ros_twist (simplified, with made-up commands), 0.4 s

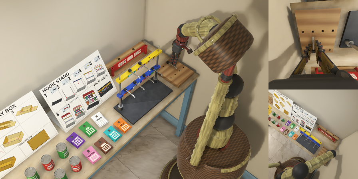R 582 -148 83, 11 3 -99, -23 97 0, 14. Base. Camera -422 840 1481, 52 -35 -78, -54 -84 1

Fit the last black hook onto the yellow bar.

twist: {linear: {x: 0.012, y: 0.002, z: -0.041}, angular: {x: -0.01, y: -0.02, z: 0.02}}
gripper: {position: 0.014}
cmd_vel: {linear: {x: 0.000, y: 0.000}, angular: {z: 0.000}}
